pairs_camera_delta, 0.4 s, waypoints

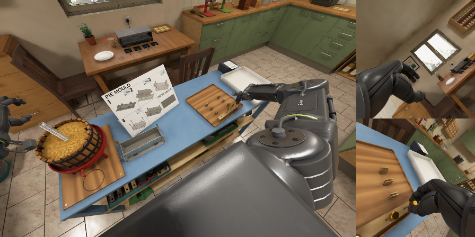R 414 -116 849, 0 58 82, 37 -76 54, 8, tips 13 28 105, 20 48 106, 6 49 106, -8 34 55, -18 33 50. L -502 -27 395, -29 -24 92, 22 92 31, 32, tips 13 -17 105, 20 -62 106, 5 -61 105, -8 -34 55, -18 -33 50. Base. Head -31 55. Camera 711, 0 -58 -82

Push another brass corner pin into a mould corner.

R: position x=+0 y=+0 z=+1 grip=-8 thumb thumb_x=+2 thumb_y=+17 thumb_z=-7 index index_x=-2 index_y=-8 index_z=-3 middle middle_x=-1 middle_y=-8 middle_z=-3 ring ring_x=+0 ring_y=+0 ring_z=-4 little little_x=+1 little_y=+0 little_z=-4 | L: position x=+0 y=-1 z=+0 grip=-1 thumb thumb_x=+0 thumb_y=+0 thumb_z=+0 index index_x=-1 index_y=+0 index_z=+0 middle middle_x=+0 middle_y=+0 middle_z=+0 ring ring_x=+0 ring_y=+0 ring_z=+0 little little_x=+1 little_y=+0 little_z=-1 | base forward=+0 left=+0 turn_left=+0.0 | head pan=+0.1 tilt=+0.0
